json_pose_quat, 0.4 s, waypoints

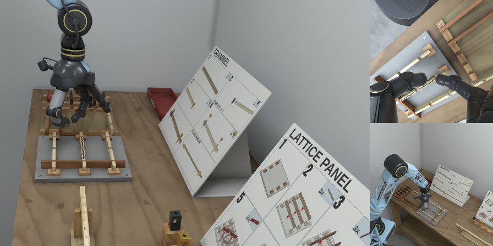R 501 -243 57, -1 0 -100, 83 55 -1, 16, tips 0 -21 158, 30 124 157, 0 18 160, -30 125 157. Camera 115 -1386 569, 51 78 -38, 86 -50 11
{"arm": {"position": [0.501, -0.243, 0.057], "rotation": [0.006, -0.473, -0.881, 0.003], "gripper": 0.016, "thumb": [0.000, -0.021, 0.158], "index": [0.030, 0.124, 0.157], "middle": [0.000, 0.018, 0.160], "ring": [-0.030, 0.125, 0.157]}}

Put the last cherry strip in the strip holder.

{"arm": {"position": [0.484, -0.332, 0.057], "rotation": [0.003, -0.277, -0.961, 0.002], "ring": [-0.030, 0.124, 0.156]}}
